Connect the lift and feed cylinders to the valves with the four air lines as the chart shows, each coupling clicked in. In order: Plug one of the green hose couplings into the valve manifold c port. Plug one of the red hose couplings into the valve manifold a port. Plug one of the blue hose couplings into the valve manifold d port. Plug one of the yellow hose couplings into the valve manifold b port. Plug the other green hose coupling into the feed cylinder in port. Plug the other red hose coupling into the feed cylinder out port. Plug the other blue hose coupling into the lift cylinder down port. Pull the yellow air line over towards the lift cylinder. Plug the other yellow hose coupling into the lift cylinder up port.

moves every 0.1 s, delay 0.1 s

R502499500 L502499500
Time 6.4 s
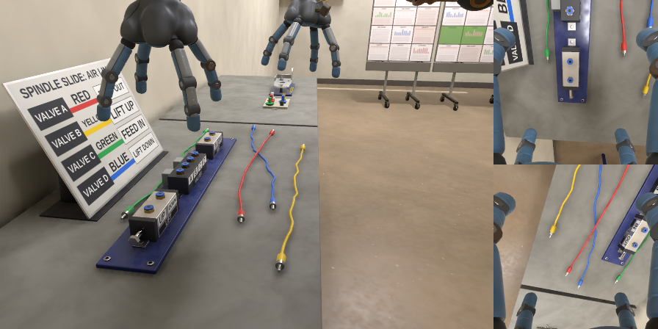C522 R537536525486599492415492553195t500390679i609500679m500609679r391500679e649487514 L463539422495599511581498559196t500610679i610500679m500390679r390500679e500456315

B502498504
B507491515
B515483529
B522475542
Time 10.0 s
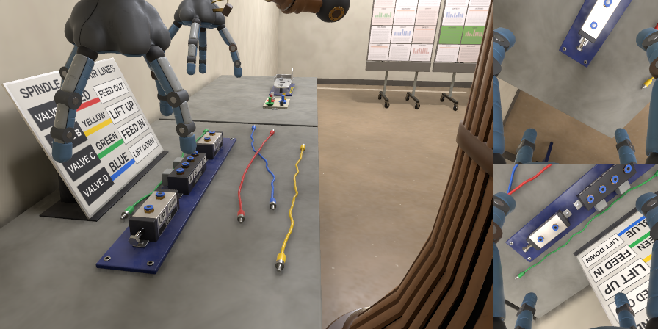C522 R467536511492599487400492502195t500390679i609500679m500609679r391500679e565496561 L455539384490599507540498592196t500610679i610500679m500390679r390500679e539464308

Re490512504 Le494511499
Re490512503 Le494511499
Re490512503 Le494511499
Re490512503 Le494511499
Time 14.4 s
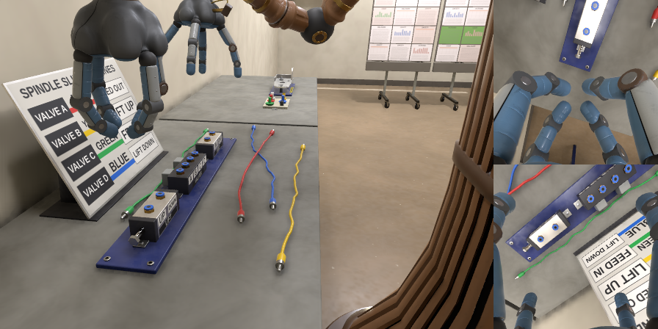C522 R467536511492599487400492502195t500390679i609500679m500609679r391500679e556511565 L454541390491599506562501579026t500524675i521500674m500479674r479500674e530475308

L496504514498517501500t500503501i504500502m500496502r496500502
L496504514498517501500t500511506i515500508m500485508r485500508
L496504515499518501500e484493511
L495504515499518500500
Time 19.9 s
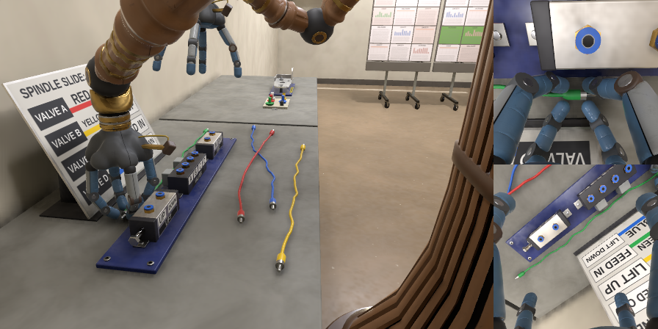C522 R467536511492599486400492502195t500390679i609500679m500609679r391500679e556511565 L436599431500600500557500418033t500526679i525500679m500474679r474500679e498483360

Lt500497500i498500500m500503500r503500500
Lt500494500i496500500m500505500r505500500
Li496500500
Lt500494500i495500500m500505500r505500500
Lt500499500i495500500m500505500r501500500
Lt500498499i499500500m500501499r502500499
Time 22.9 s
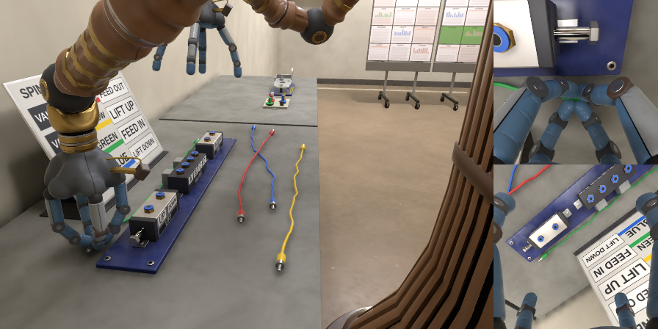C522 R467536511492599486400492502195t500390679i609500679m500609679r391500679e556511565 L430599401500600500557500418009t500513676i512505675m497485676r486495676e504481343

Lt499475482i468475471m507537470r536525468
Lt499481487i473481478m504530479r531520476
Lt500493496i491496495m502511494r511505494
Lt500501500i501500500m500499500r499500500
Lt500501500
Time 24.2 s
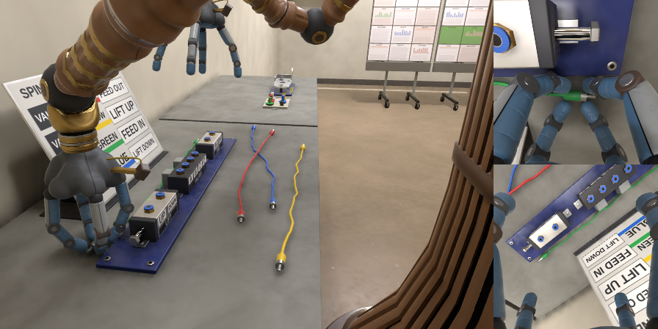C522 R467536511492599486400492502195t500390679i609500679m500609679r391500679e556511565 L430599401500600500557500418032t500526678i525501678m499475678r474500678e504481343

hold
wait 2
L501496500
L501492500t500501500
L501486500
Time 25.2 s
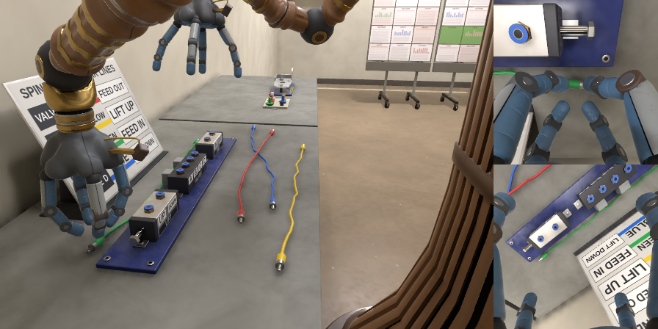C522 R467536511492599486400492502195t500390679i609500679m500609679r391500679e556511565 L430587400500600500559499420034t500527678i527501679m500474679r473500679e504475338

L500476498498489498500
L500481498498486497500
L500483497498484496500
L500484496498483496500
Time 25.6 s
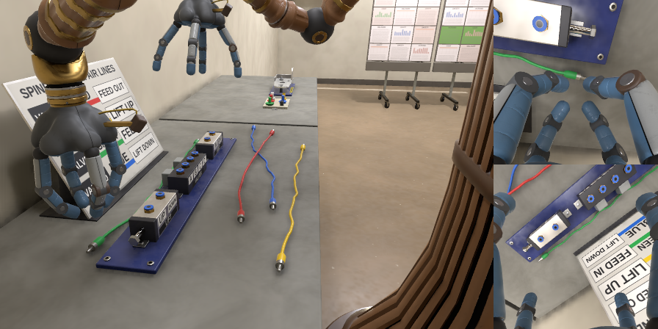C522 R467536511492599486400492502195t500390679i609500679m500609679r391500679e556511565 L430579399504600498572496431034t500527678i527501679m500474679r473500679e503472337

L500485497498483497500e493494507
L500485497498483497500e493493507
L500485496498483497500
L500485496498483497500
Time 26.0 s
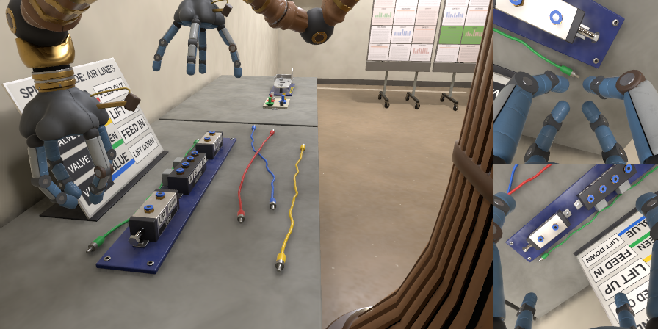C522 R467536511492599486400492502195t500390679i609500679m500609679r391500679e556511565 L430572397510599497589489456034t500527678i527501679m500474679r473500679e501468338

L500485497497483496500
L501486498498485496500
L500488498498487498500
L501491497499491499500
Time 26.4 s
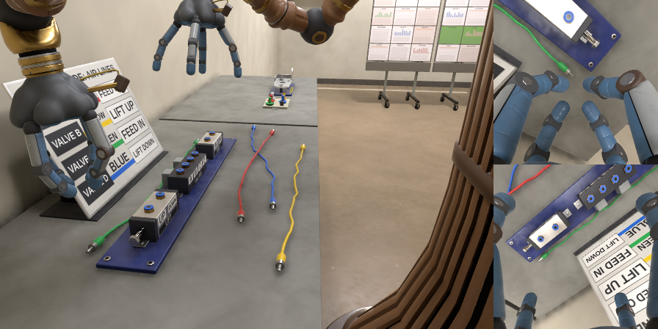C522 R467536511492599486400492502195t500390679i609500679m500609679r391500679e556511565 L430566396516599496596484478034t500527678i527501679m500474679r473500679e500467339

L501494499499494499500
L501497499
Le496498506
hold
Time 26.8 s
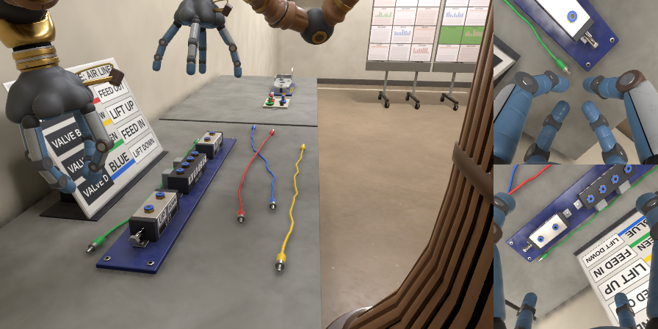C522 R467536511492599486400492502195t500390679i609500679m500609679r391500679e556511565 L430565395517598497597483483034t500527678i527501679m500474679r473500679e500466339

hold
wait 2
Lt500504502i507499502m500495502r493500503
Lt500524507i532499508m500475506r467500508
Lt500553508i578500502m500446507r422500502
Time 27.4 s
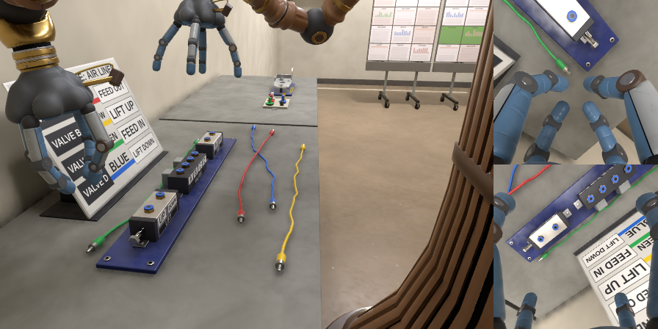C522 R467536511492599486400492502195t500390679i609500679m500609679r391500679e556511565 L429565395517599496597483483039t500530680i530500680m500471680r470500680e500466339

Lt500569500i598500486m500429500r403500485
Lt500558493i587500471m500440494r414500471
hold
hold
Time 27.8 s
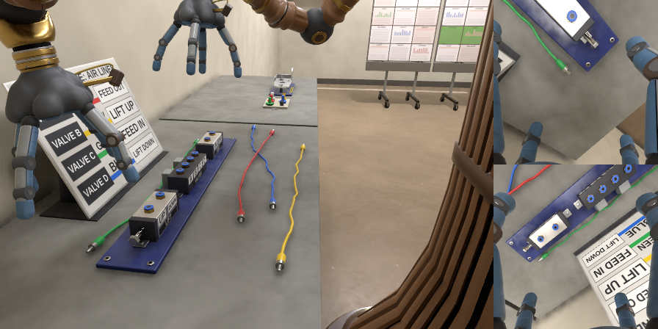C522 R467536511492599486400492502195t500390679i609500679m500609679r391500679e556511565 L429565395517598496597483483185t500604681i633500668m500399682r368500668e500466339

Lr492500494
hold
Rt500501500i499500500m500499500r501500500 Lt500497500m500500499
R500499500499499501500t500507500i494500500m500494500r506500500 Lt500489500i501500499m500506500
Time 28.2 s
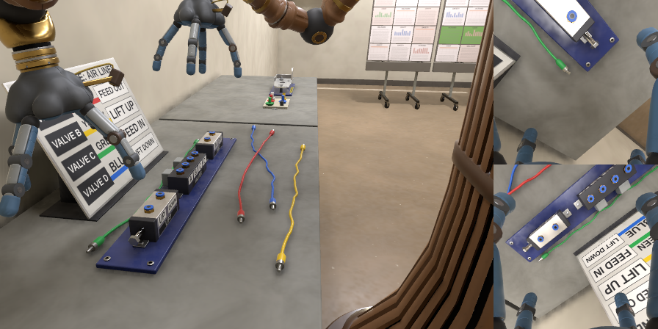C522 R467536511492599486400492502195t500391679i609500679m500609679r391500679e556511565 L429565395517599496597483483196t500610679i645500658m500391679r354500657e500466339

R499498499498498502500t500512500i488500500m500488500r512500500e499494506 Lt500487500m500511500
R497496499496495503500t500511500i489500500m500489500r511500500e500489513 Lt500490500m500512500
R494494500495493505500t500508500i489500500m500489500r511500500e501487518 Lt500493500m500511500
R491493500493491507500t500505500i489500500m500489500r511500500e503487519 Lt500495500m500511500
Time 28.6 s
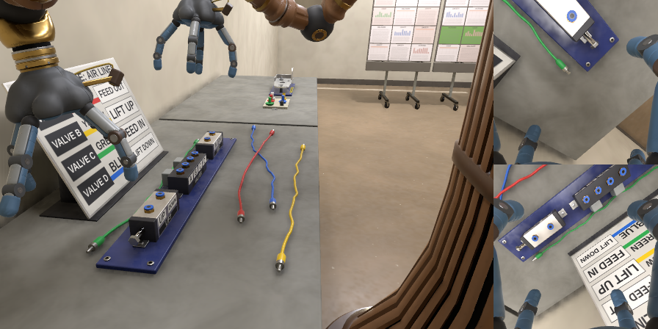C522 R465535510489598481401488496173t500404679i596500679m500596679r404500679e557508570 L429565395517598496597483483171t500595679i646500658m500405679r354500658e500466339

R490493498491489508500t500505500i489500500m500489500r511500500e505492514 Lt500495500m500511500
R489492498490488508500t500506500i489500500m500489500r511500500e506498507 Lt500495500m500511500
R489492498490488509500t500507500i489500500m500489500r511500500e505502502 Lt500493500m500511500
R489492497490488509500t500508500i489500500m500489500r511500500 Lt500492500m500511500
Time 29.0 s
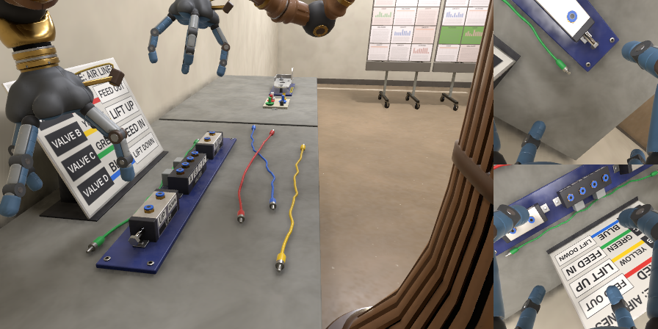C522 R459532509482592466405474481152t500411679i582500679m500582679r418500679e560506574 L429565395517599496597483483151t500588679i646500658m500418679r354500658e500466339

R489492497490488509500t500508500i489500500m500489500r511500500 Lt500492500m500511500
R488492498490488509500t500509500i489500500m500489500r511500500 Lt500492500m500511500
R488492498490489509500t500509500i489500500m500489500r511500500 Lt500492500m500511500
R489493498491490508500t500509500i488500500m500488500r512500500e497504494 Lt500492500m500512500
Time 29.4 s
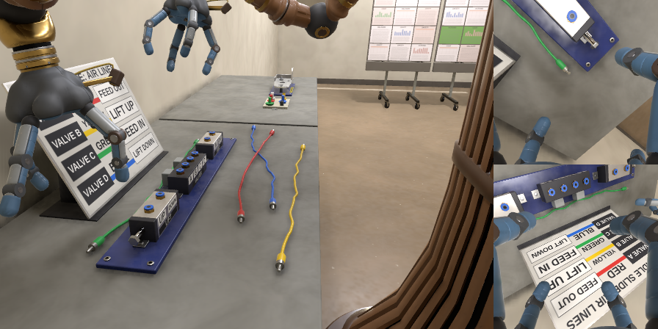C522 R453528507478583449414459470128t500422679i569500679m500569679r431500679e561508573 L429565395517599496597483483127t500578679i646500658m500431679r354500658e500466339

R491494498493491507500t500509500i488500500m500488500r512500500e496504492 Lt500492500m500512500
R494495498495493506500t500510500i488500500m500488500r512500500 L502500500t500492500m500512500
R497497498496495504500t500511500i487500500m500487500r513500500 L502502500t500489500m500513500
R499498499t500512500i487500500m500487500r513500500 L502506500501501501500t500488499m500513499
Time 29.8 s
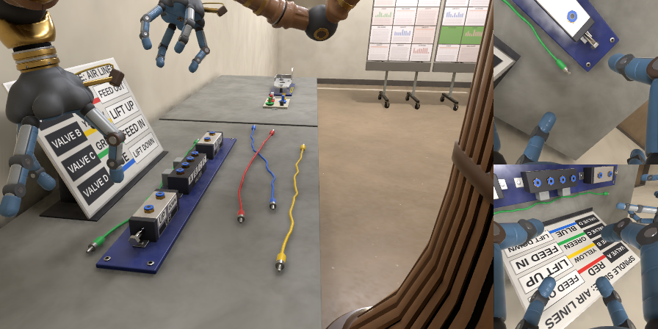C522 R450526506478577440421450464105t500433679i557500679m500557679r443500679e561509571 L430565395517598496597483483106t500569679i646500658m500443679r354500658e500466339

Rt500512500i487500500m500487500r513500500 L501509500501502501500t500488500m500513494
Rt500513500i493500500m500493500r507500500 L501512500500502502500t500488500m500513489
Rt500513499i494500499m500494499r506500499 L501513501500502502500t500488500m500511488
Rt500513499i496500499m500496499r504500499 L502514501501503502500t500487496m500512489
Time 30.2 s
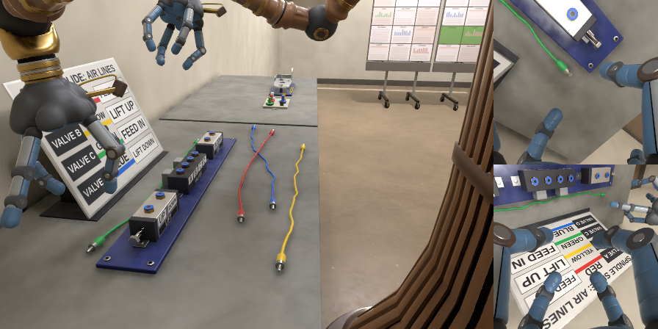C522 R449526506478576439422449464074t500450679i544500679m500544679r456500679e560509571 L430571396515599497597485480070t500551679i646500658m500462669r354500658e501469339

Rt500505498i491500497m500490497r510500497 L501514501501503502500t500487491m500511494
Rt500500501i499500500m500499500r501500500 L501514500501502502500t500489489m500510497e499506506
Rt500503501i500500501m500500501r500500501 L501514500500502502500t500489488
Rt500510497i488500496m500488496r512500496 L502514500500502502500t500489492m500506499
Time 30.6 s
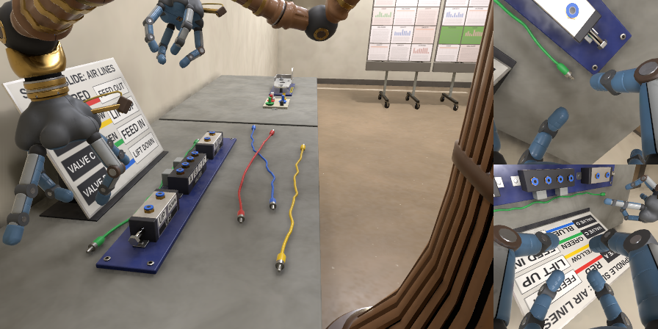C522 R449526506478576439422449464064t500456679i539500678m500539678r461500678e560509571 L429578396512599497596487476042t500536667i646500658m500474663r354500658e501472340

Rt500501500i501500501m500501501r499500501 L502514501500502502500m500506500
Rt500500501 L501513500t500494499
Rt500498502 L502512500t500496500
L501512500t500496500
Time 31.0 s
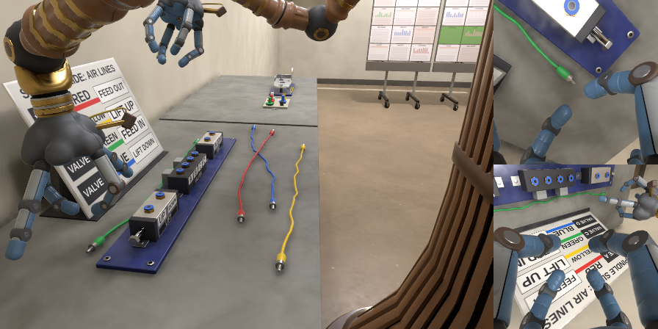C522 R449526506478576439422449464060t500459679i539500679m500539679r461500679e560509571 L430584396511599497596489474028t500526663i646500658m500479663r354500658e502475342

Ri501500500m500501500r499500500 L501512501t500495500
L502512501t500497499i499500501m500503498
L502512500t500499500i501500500m500500499
L501511500t500498500m500499500
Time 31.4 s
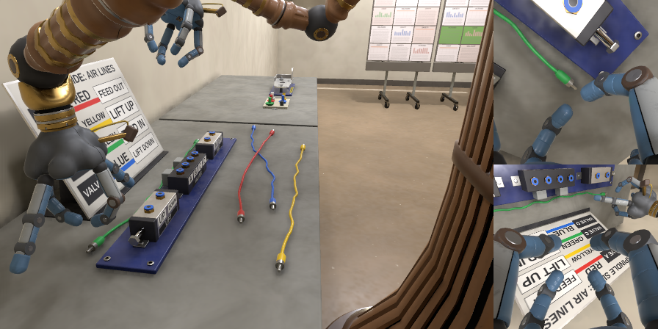C522 R449526506478576439422449464060t500460679i540500679m500540679r460500679e560509571 L430589396511599497596489474022t500522663i646500658m500481662r354500658e503478343

L501510500m500499501e499504509
L501508500e498503509
L501505500e499502507
hold
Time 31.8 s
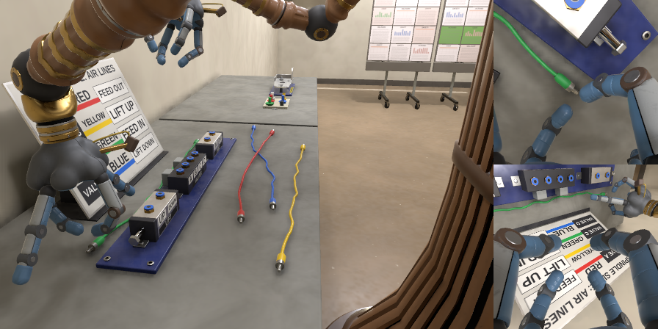C522 R449526506478576439422449464060t500460679i540500679m500540679r460500679e560509571 L429594396511599497596489474021t500520663i646500658m500480663r354500658e503480346

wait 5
R502499500
hold
R502499500
hold
hold
L501502500
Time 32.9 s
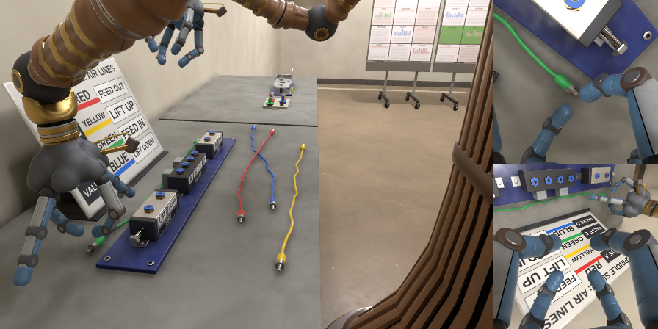C522 R450526506478576439422449464060t500460679i540500679m500540679r460500679e561509571 L429594396511599497596489474021t500520663i645500658m500480663r354500658e502480346

L501506499
L501510500501500501500
L501512500
L501512499
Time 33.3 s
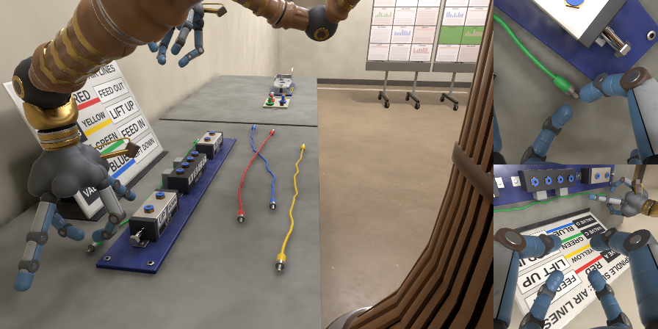C522 R450526506478576439422449464060t500460679i540500679m500540679r460500679e561509571 L429597396510599498596489474021t500520663i645500658m500480663r354500658e503482347

L502510500
L502507500
L501504500
hold
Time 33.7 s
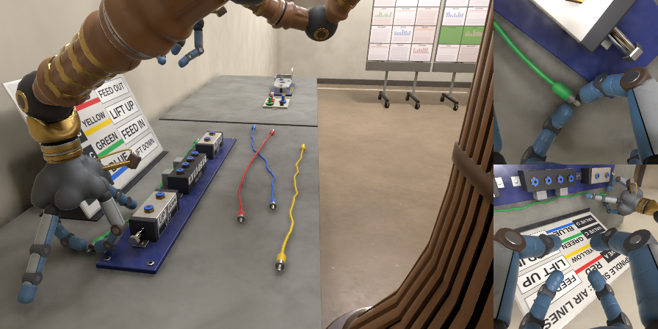C522 R450526506478576439422449464060t500460679i540500679m500540679r460500679e561509571 L429602396510599498596490474021t500520663i645500658m500480663r354500658e504485349

hold
hold
Lt500495500m500505500
hold
Lt500495500m500505500
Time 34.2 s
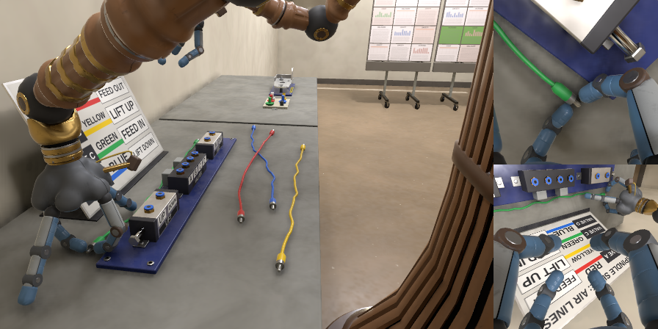C522 R450526506478576439422449464060t500460679i540500679m500540679r460500679e561509571 L429602396510599498596490474014t500517663i645500658m500483663r354500658e504485349

Lt500495500m500506500
Lt500495500m500506500
Lt500495500m500506500
Lt500497497i500500499m500505495
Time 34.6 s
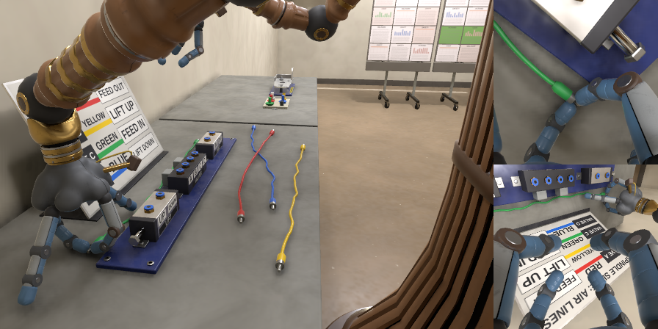C522 R450526506478576439422449464060t500460679i540500679m500540679r460500679e561509571 L429602396510599498596490474006t500513664i645500658m500487664r354500658e504485349

Lt500492492i497500503m500514488r504500503
Lt500486486i493500505m500522479r508500507
Lt500487490i492500507m500520484
Lt500490493i492500506m500514489r508500506
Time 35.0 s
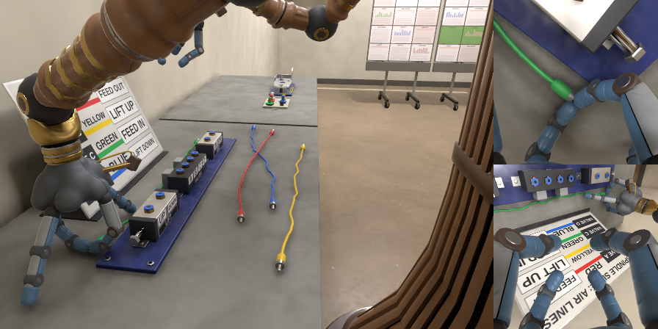C522 R450526506478576439422449464060t500460679i540500679m500540679r460500679e561509571 L429602396510599498596490474000t500510661i638500664m500491661r360500663e504485349

Lt500491494i492500506m500514490r508500506
Li492500505r508500506
Li492500505r508500505
Li492500505r507500504
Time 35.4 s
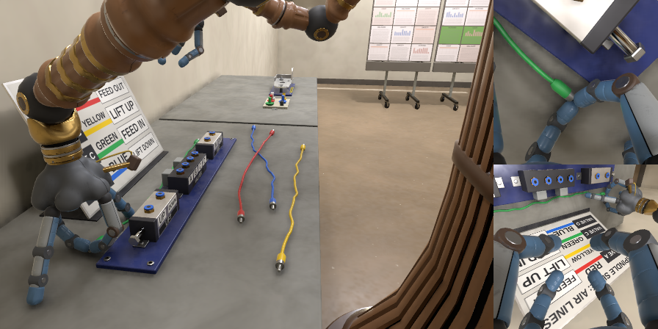C522 R450526506478576439422449464060t500460679i540500679m500540679r460500679e561509571 L429602396510599498596490474000t500510662i630500670m500491662r368500669e504485349

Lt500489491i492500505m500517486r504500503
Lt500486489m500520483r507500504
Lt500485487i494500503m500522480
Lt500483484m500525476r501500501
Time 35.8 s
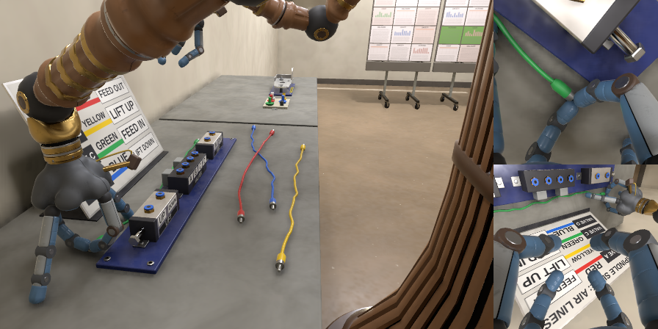C522 R450526506478576439422449464060t500460679i540500679m500540679r460500679e561509571 L429601396510599498596490474000t500510663i627500672m500491662r373500672e503485349

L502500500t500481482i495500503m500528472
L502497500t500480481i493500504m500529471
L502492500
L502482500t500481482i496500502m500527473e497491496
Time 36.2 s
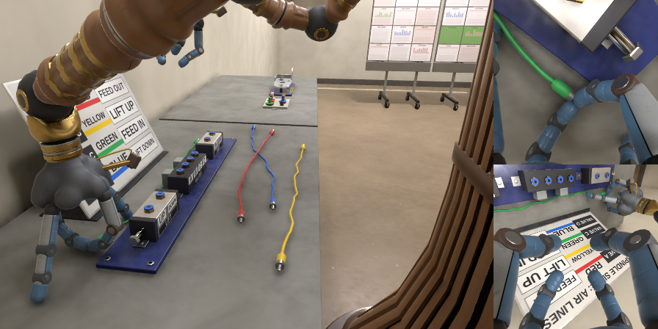C522 R450526506478576439422449464060t500460679i540500679m500540679r460500679e560509571 L429600396510599498596490474000t500510663i622500675m500491662r373500672e504484348

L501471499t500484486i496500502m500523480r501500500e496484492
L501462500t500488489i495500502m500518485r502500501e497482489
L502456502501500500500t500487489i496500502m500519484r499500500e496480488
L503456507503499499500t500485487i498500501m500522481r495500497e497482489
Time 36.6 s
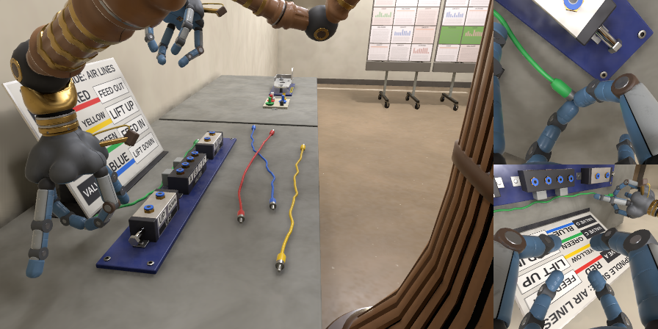C522 R450526506478576439422449464060t500460679i540500679m500540679r460500679e561509571 L430588396509600498596491474000t500510663i617500677m500491662r378500675e503478343

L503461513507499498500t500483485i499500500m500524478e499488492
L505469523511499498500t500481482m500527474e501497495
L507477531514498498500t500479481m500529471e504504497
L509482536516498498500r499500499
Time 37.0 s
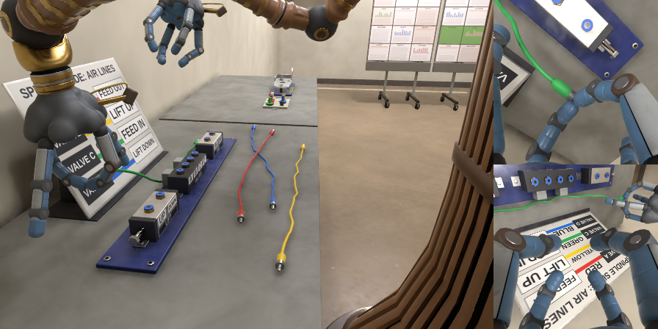C522 R450526506478576439422449464060t500460679i540500679m500540679r460500679e560509571 L431571406511599513597493475000t500510663i615500677m500491662r372500672e505473335

L509484538517498498500
R501498497 L509485538518498497500t500480480m500529470
R501496492 L509486539519498497500r502500501e507519505
R499493484 L509486539518497498500r504500502e507519505
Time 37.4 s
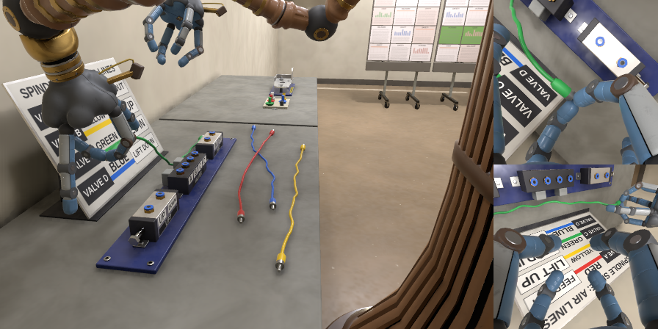C522 R450525504478576439422449464060t500460679i540500679m500540679r460500679e560509571 L435564424513591538597495477000t500510664i616500677m500491663r372500671e508480335

R497490475 L509486539518497498500e508521507
R495489467 L509486539519498498500r504500502e509523509
R495490461 L509486538518498498500r505500502
R495496459 L509487536517498499500
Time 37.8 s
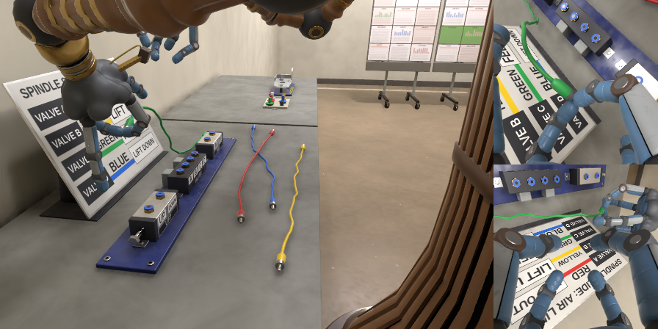C522 R447521491479577439422449464060t500460679i540500679m500540679r460500679e553507567 L438558442514578561598498479000t500510664i616500677m500491663r377500674e513489337

R495506462499500501500 L508488533516498499500r505500502
R495517466 L506490526513498499500r505500502
R496526469e494506484 L505493518508498499500e503510508
R497529474 L504496510505499500500t500481481i499500500m500528472e500504505
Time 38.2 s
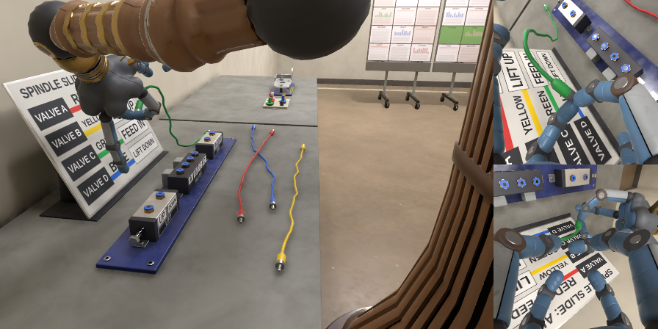C522 R444528475478576439422449464060t500460679i540500679m500540679r460500679e549509560 L440553453514565574598500482000t500510664i616500677m500491663r383500676e516497341

R498527478 L502498504t500484485i496500501m500523478r505500502e499502504
R499521483 Lt500488489i493500502m500519484r507500503
R500513488 Lt500490491i497500502m500515487r505500502
R500507495 Li501500500r500500501
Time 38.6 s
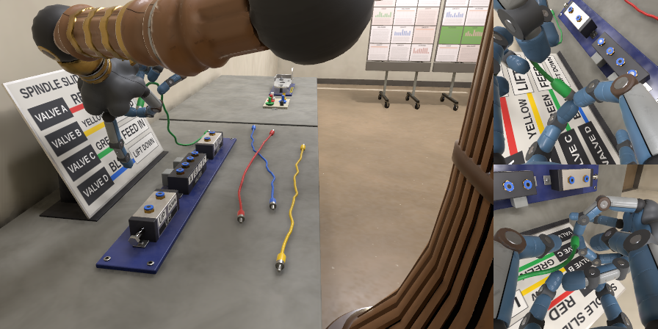C522 R443537467478576439422449464060t500460679i540500679m500540679r460500679e549512555 L440553454513564576598501482000t500510664i610500679m500491663r389500679e517497341

R501502499500500500500 Li503500499r497500499
hold
Li503500499r498500499
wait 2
R501503497t500503500i497500500m500497500r503500500
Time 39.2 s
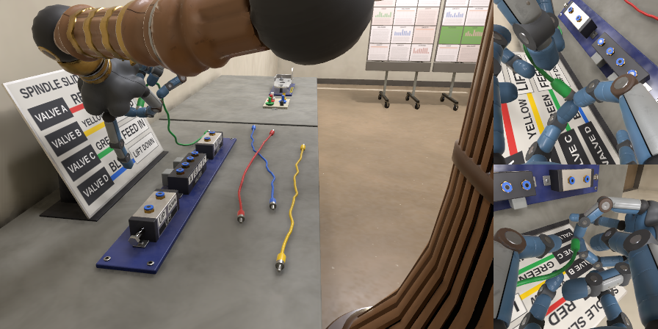C522 R443538466478576439422449464060t500460679i540500679m500540679r460500679e549512554 L440553454513564576598501482000t500510664i615500677m500491663r386500678e517497341

R501507494t500505500i495500500m500495500r505500500
R500510491t500505500i495500500m500495500r505500500
R499511490500501501500t500505500i495500500m500494500r505500500
R500511491t500505500i495500500m500494500r506500500
